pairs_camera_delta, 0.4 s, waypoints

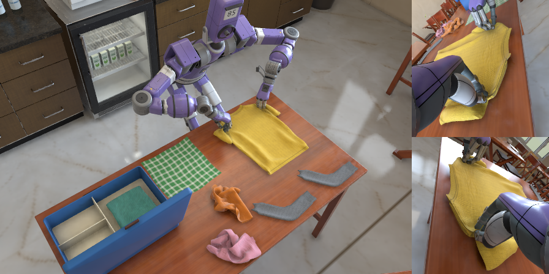R 87 -52 1967, 0 64 77, 99 -9 8, 0, tips 16 43 121, 21 57 124, 4 58 124, -13 56 122. L 297 -176 2077, -4 67 75, 39 -68 63, 0, tips 14 -41 125, 21 -48 125, 3 -52 126, -13 -47 122. Base. Camera 1486, 3 -64 -77

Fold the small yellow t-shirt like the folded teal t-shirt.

R: position x=+1 y=+1 z=+2 rotation rx=+0.1 ry=-0.3 rz=+0.0 grip=+1 thumb thumb_x=+0 thumb_y=+3 thumb_z=-1 index index_x=+0 index_y=-4 index_z=-1 middle middle_x=+0 middle_y=-1 middle_z=+0 ring ring_x=+0 ring_y=-1 ring_z=+0 | L: position x=-1 y=+3 z=+1 rotation rx=+0.2 ry=+0.0 rz=+0.1 grip=+1 thumb thumb_x=+2 thumb_y=-15 thumb_z=-5 index index_x=-1 index_y=+8 index_z=-4 middle middle_x=+1 middle_y=+5 middle_z=-2 ring ring_x=+0 ring_y=+0 ring_z=+0 | base forward=+0 left=+0 turn_left=+0.0
